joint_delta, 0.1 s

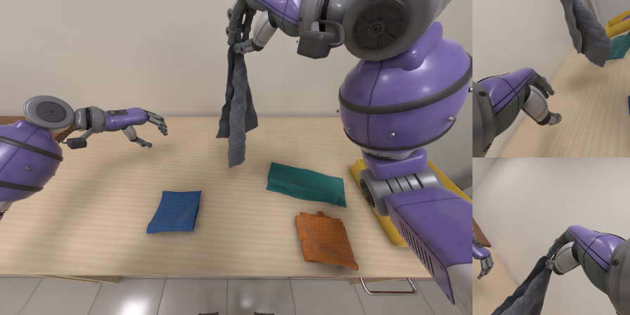R joints 84 22 -24 126 44 -74 22, 527 -1 1213, 54 46 -71, 54 46 71, 0, tips 16 43 122, 21 58 124, 4 57 125, -12 55 122. L joints 57 54 -15 96 90 -61 -36, 558 260 957, 23 -26 -94, -63 70 -34, 45, tips 15 -17 124, 21 -77 125, 4 -77 125, -13 -78 122. Torso joints 413. Base. Head 0 48. Camera 172 0 1291, 67 0 -74, 0 -100 0

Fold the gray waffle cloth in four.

Rt500502499i500499499m500500500r500500500 L500500500500500500500499t500499500i500500500m500500500r500500500
